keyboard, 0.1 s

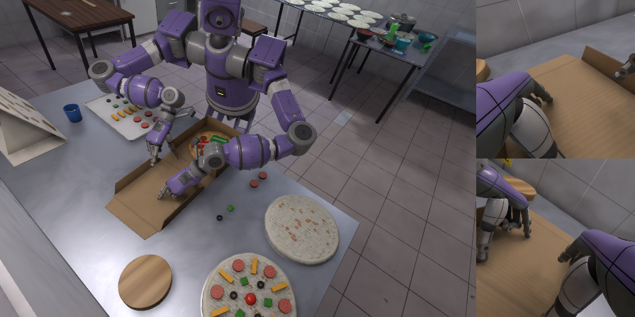R -198 703 641, 4 99 -16, -47 -12 -87, 69, tips 14 -12 123, 15 102 125, 6 43 74, -10 41 66. L -141 745 529, -27 93 26, 69 0 72, 71, tips 15 13 122, 15 -104 124, 6 -43 74, -10 -40 66. Base. Camera 759, 9 72 68, 99 -12 0

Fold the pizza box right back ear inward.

R> d8 f2 w8 i3 q1 j1 L> x15
